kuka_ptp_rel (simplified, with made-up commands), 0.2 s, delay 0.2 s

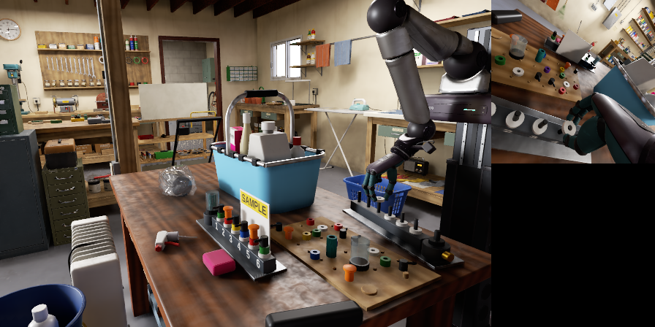R joints 4 71 5 134 20 -63 6, 364 -32 95, 3 -2 -100, 90 -43 3, 22, tips 14 25 125, 24 62 125, 6 62 125, -10 43 56, -22 42 51. Torso joints 845. Base. Camera 1165 652 435, -44 -87 -22, -89 45 -3

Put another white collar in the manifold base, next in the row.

PTP_REL {A1 0.01, A2 2.41, A3 -0.23, A4 -1.76, A5 -0.43, A6 -0.59, A7 0.28}
GRIP(7.3)
